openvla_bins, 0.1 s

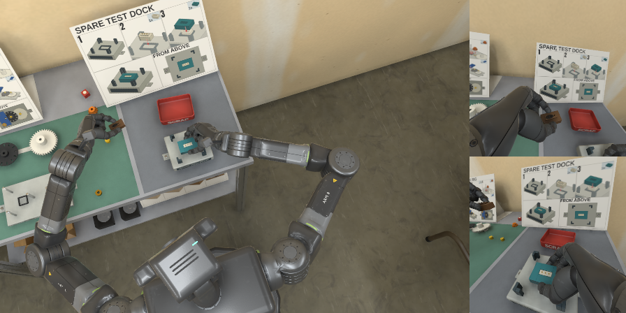R -152 -39 1349, -63 46 63, -32 -89 33, 21, tips 15 23 124, 14 73 125, 7 45 63, -10 43 56, -22 42 51. L -362 -92 1228, 60 -11 80, 52 81 -28, 9, tips 16 -31 124, 16 -64 125, 6 -45 63, -10 -43 56, -22 -42 51. Base. Camera 1304, 0 -34 -94

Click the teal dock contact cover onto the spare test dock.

128 128 128 128 128 128 17 125 111 138 124 147 139 128 128 128 128 128 128 128 128 128 128 128 128 128 128 128 0 128 128 128 128 128 128 128 128 128 128 128 128 128 128 128 128 128 128
